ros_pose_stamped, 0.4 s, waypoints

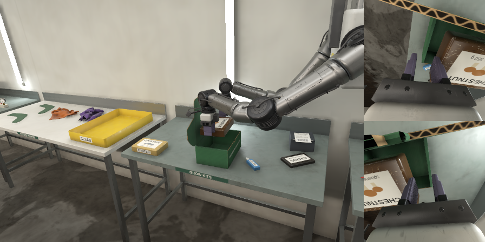R 588 -136 204, 8 -2 -100, -9 -100 2, 34. L 609 108 204, -1 3 -100, -7 -100 -3, 34. Base. Camera 300 1194 710, 36 -86 -36, -93 -35 -9
right_pose: {position: {x: 0.5882, y: -0.1357, z: 0.2035}, orientation: {x: 0.998, y: -0.047, z: 0.042, w: 0.010}}
right_gripper: {position: 0.0343}
left_pose: {position: {x: 0.6088, y: 0.1075, z: 0.2035}, orientation: {x: -0.999, y: 0.036, z: 0.006, w: 0.014}}
left_gripper: {position: 0.0336}
base: {forward: 0.0000, left: 0.0000, turn_left: 0.000}

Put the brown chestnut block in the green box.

right_pose: {position: {x: 0.5886, y: -0.1337, z: 0.1736}, orientation: {x: 0.998, y: -0.046, z: 0.044, w: 0.007}}
right_gripper: {position: 0.0352}
left_pose: {position: {x: 0.6083, y: 0.1056, z: 0.1726}, orientation: {x: -0.999, y: 0.037, z: 0.006, w: 0.010}}
left_gripper: {position: 0.0345}
base: {forward: 0.0001, left: 0.0000, turn_left: 0.000}
